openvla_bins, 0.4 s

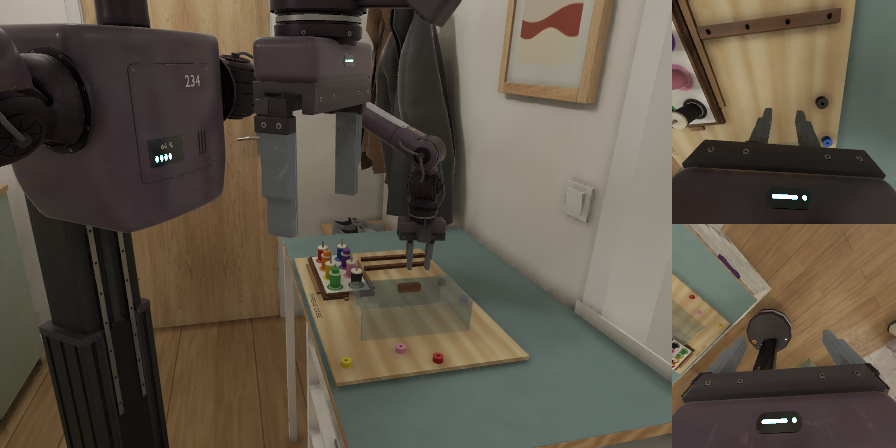R -14 -22 383, -1 94 34, -40 30 -87, 110. L 207 102 1171, -2 94 34, 100 1 3, 33. Base. Camera 559, 1 -94 -34

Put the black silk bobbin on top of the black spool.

128 128 128 128 128 128 255 173 137 139 128 128 128 77 128 128 128
